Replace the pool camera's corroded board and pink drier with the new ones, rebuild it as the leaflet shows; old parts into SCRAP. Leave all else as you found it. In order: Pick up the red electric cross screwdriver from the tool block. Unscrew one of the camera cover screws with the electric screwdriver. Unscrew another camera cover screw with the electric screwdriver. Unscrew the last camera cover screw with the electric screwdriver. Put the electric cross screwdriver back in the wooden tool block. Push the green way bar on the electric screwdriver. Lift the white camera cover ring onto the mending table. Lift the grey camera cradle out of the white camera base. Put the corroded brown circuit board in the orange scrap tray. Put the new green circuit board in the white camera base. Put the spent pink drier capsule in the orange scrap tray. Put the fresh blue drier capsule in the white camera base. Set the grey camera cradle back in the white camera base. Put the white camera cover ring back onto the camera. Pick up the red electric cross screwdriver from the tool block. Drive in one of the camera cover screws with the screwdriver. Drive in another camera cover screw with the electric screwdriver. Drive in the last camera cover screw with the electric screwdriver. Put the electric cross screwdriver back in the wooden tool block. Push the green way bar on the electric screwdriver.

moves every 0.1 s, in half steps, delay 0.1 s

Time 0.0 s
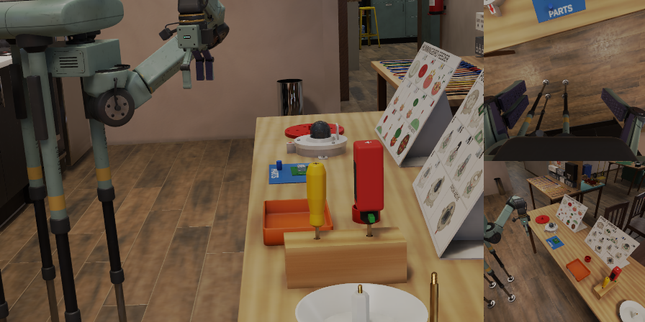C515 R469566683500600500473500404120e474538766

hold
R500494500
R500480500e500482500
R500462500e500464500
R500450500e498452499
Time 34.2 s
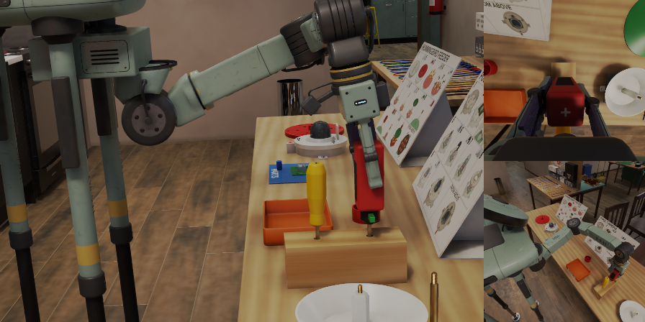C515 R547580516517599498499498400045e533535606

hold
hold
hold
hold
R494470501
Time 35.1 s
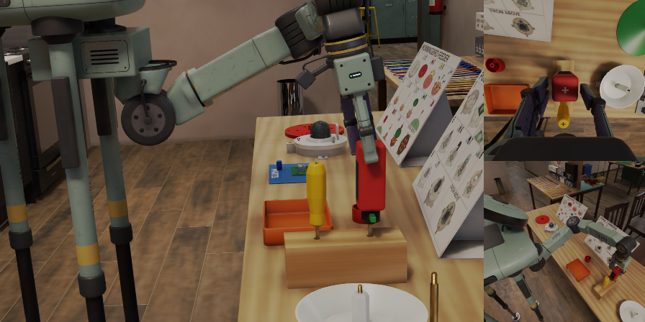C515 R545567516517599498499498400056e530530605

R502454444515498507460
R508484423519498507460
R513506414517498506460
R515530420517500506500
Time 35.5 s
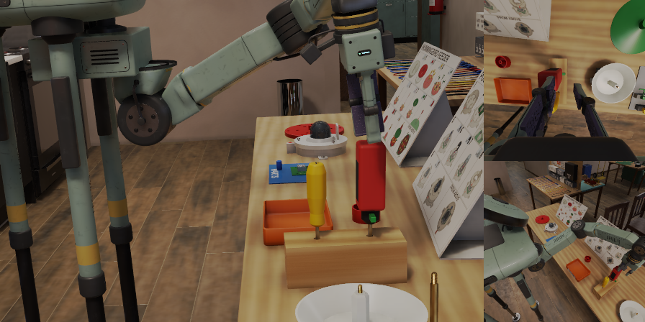C515 R546560504512599509499509400028e526526587

R515548431517500506500
R511570460518498504500
R508584491518498504500
R505592515520498505500
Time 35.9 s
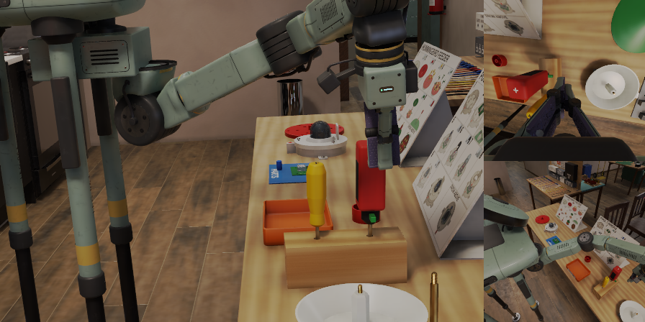C515 R548570493507597522500522402000e520532564

R503590525520500505500
R502586532517500506500e517530506
R500580533515498507500e514518511
R500562526511498505500
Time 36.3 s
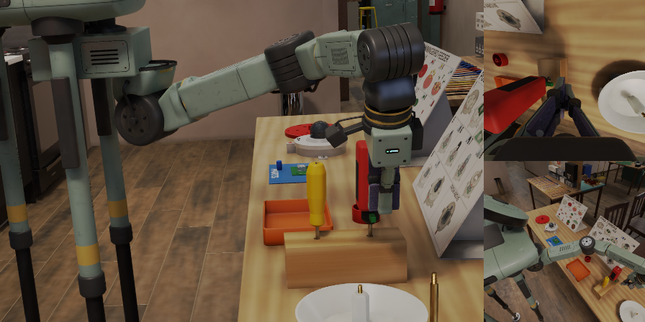C515 R549589498502594535499535406000e523541563

R500536514
R500516507
hold
hold
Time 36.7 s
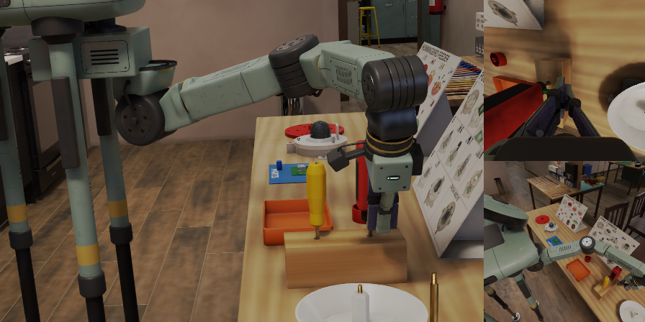C515 R549596501501592538499538408000e525543565

hold
R501498510498498499500
R500498519
R502498527498498499500
R500498526
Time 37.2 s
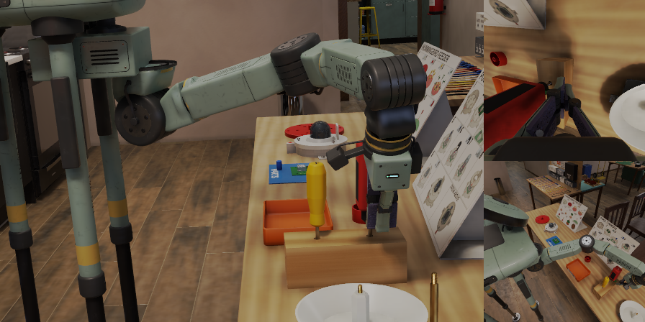C515 R549596503501593537500537407000e526542568

R501498517
R501500506
R499500483
R498500468
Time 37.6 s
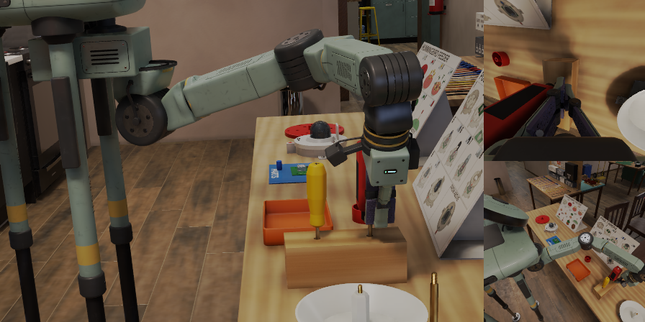C515 R549595506501593537500537407000e528541572

R497500475
hold
hold
R540500492497490501513
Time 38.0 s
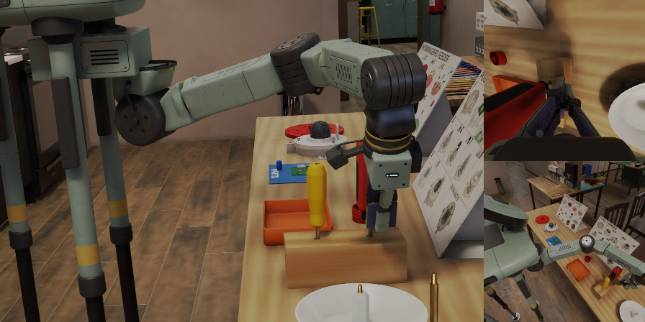C515 R549595502501593537500537407000e526542567

R578500488496482500500
R599502500494476499500
R596500515494474499500
R588496543492470497500
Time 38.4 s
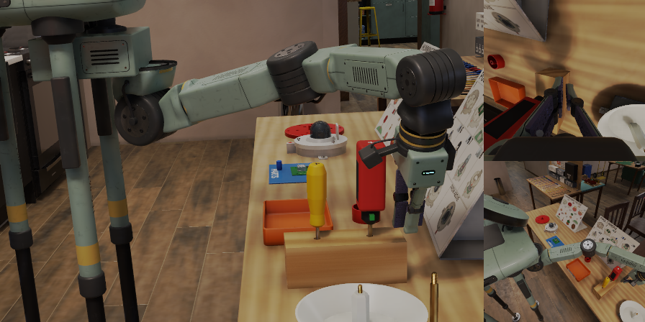C515 R562595501497594535510535407008e523546560

R573494576492470495500
R557490609493468493500
R533488622493472496500
R515488627495474497500
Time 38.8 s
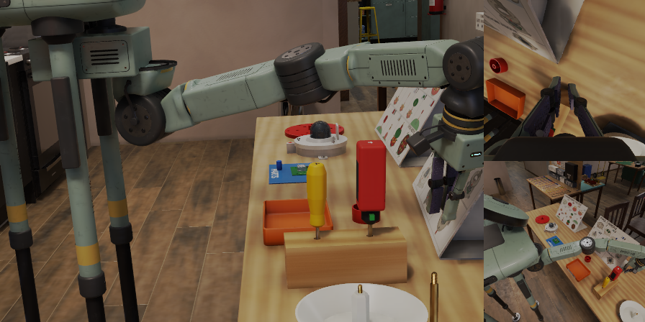C515 R577594515492596528531529410013e528546570

R509490626494476499500
R507490629494476499500e510472643
R508490627494476499500e496472632
R508488627496476500500
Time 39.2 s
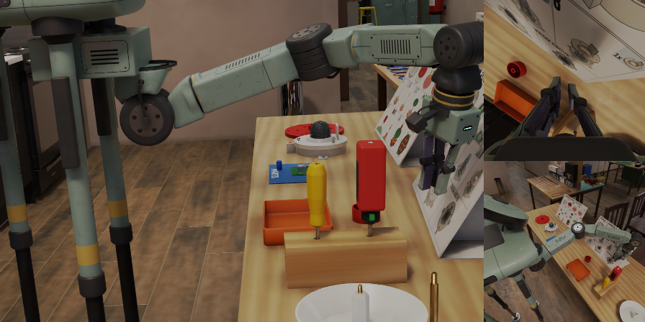C515 R579592542490597523548525415013e534540602

R508488630496474500500
R508490630494474499500
R507490629494476499500
R505490628497476498500
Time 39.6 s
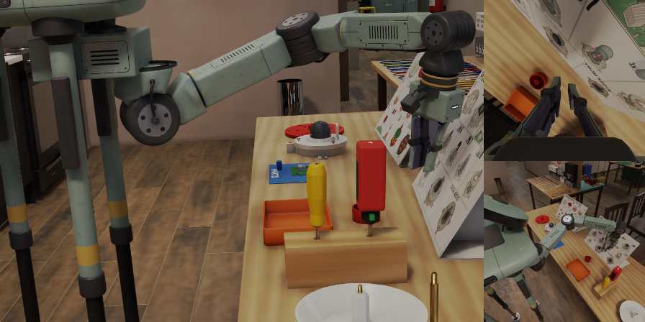C515 R581590569488598517562520425013e530536628

R502492626497476498500
R498494628497476498500
R493494628497478498500
R488496629498480496500
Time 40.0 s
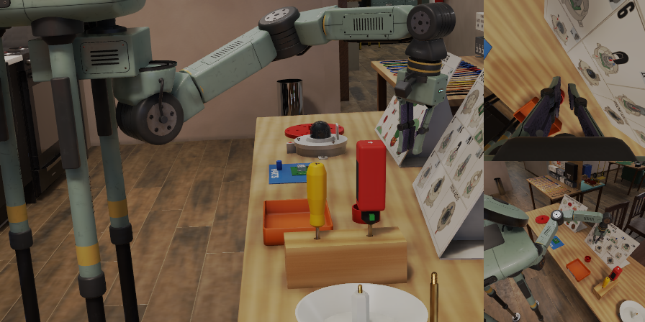C515 R581589595488599511575516436013e521534649

R483498629498480496500e435490577
R481498625499480497500
R479498628499480497500
R479498624498482496500
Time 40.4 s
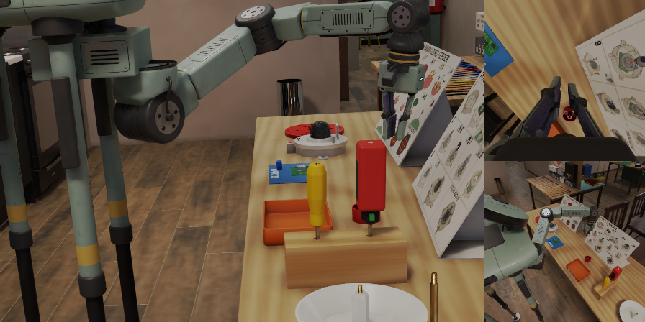C515 R578588622490599507584513447013e507533665

R480498627498480496500
R479498628498480496500
R479500624498480496500
R479500628499480497500
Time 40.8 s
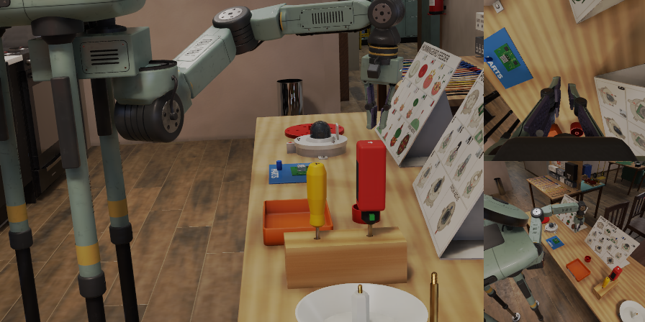C515 R573587648492600504591509459013e494534677

R480502627499480497500
R480504627499482497500
R481506625500484496500
R479506628500484496500
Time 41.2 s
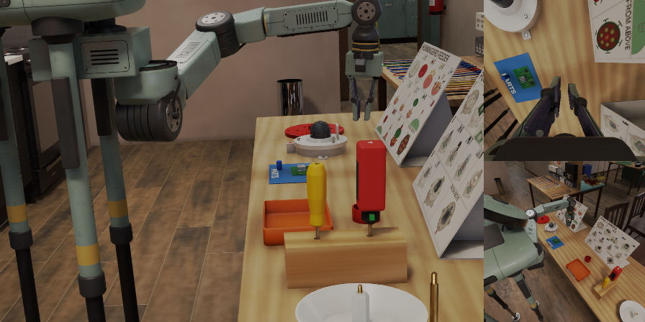C515 R569588675494600502596506472013e483537684

R480508627500482496500
R479512628500482496500
R482514628500482496500
R482518619500482496500
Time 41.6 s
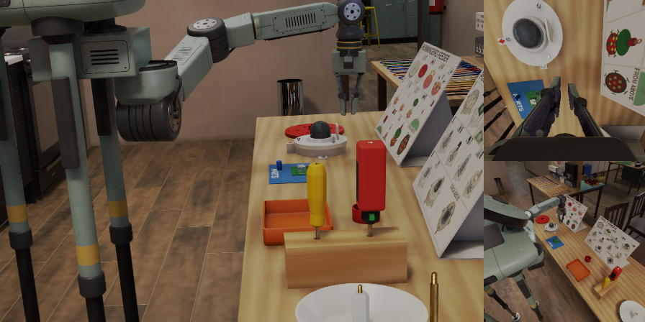C515 R564589701497600500599503485013e477540687

R484530608500482496500
R487534577502488497500
R494526536
R500514507
